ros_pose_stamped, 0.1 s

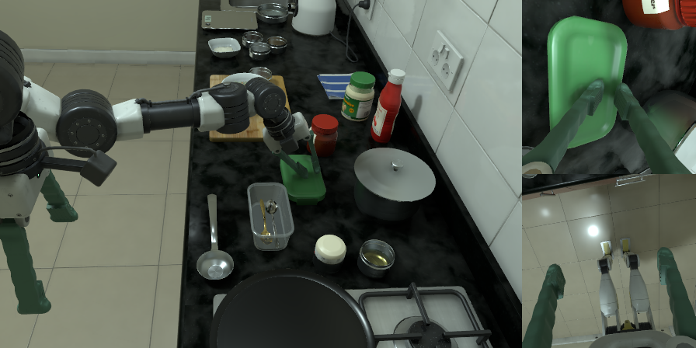R 433 11 304, 0 0 -100, 0 -100 0, 124. L 868 472 39, 52 5 -85, 86 -1 52, 15. Camera 640 -357 765, 10 74 -66, 100 -8 6
right_pose: {position: {x: 0.4329, y: 0.0110, z: 0.3035}, orientation: {x: 1.000, y: 0.001, z: 0.001, w: 0.000}}
right_gripper: {position: 0.1240}
left_pose: {position: {x: 0.8682, y: 0.4719, z: 0.0388}, orientation: {x: 0.679, y: 0.683, z: 0.210, w: 0.170}}
left_gripper: {position: 0.0154}

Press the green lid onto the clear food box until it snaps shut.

right_pose: {position: {x: 0.4332, y: 0.0117, z: 0.3035}, orientation: {x: 1.000, y: 0.001, z: 0.001, w: 0.001}}
left_pose: {position: {x: 0.8421, y: 0.4929, z: 0.0338}, orientation: {x: 0.679, y: 0.683, z: 0.209, w: 0.168}}
left_gripper: {position: 0.0160}
